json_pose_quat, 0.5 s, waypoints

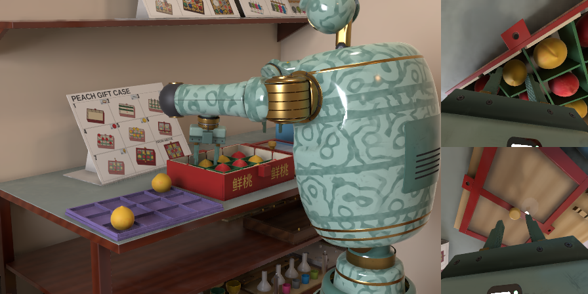R 626 -332 98, 0 0 -100, -71 -70 0, 46. L 563 60 51, 9 0 -100, -69 -72 -6, 49. Base. Camera -762 1310 523, 69 -69 -22, -70 -71 0
{"right": {"position": [0.626, -0.332, 0.098], "rotation": [0.000, -0.922, 0.388, -0.001], "gripper": 0.046}, "left": {"position": [0.563, 0.060, 0.051], "rotation": [0.018, -0.926, 0.374, -0.040], "gripper": 0.049}, "base": [0.000, 0.000, 0.000]}

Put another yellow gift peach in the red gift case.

{"left": {"position": [0.566, 0.060, 0.064], "gripper": 0.064}}
